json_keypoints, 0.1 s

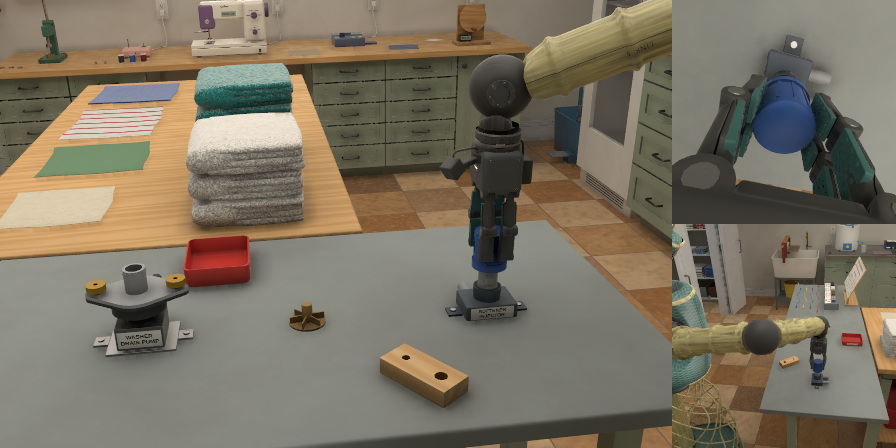R 752 -148 117, 0 1 -100, 95 -30 0, 43. Base. Camera -74 411 563, 86 -33 -39, -37 -93 -3
{"arm": {"points": [751.7, -148.5, 236.6, 721.5, -138.2, 116.7, 781.9, -157.3, 116.5]}, "base": [0.0, 0.0, 0.000]}

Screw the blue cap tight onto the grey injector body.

{"arm": {"points": [751.5, -148.0, 229.3, 724.1, -138.5, 109.4, 779.1, -155.9, 109.3]}, "base": [0.2, 0.0, 0.000]}
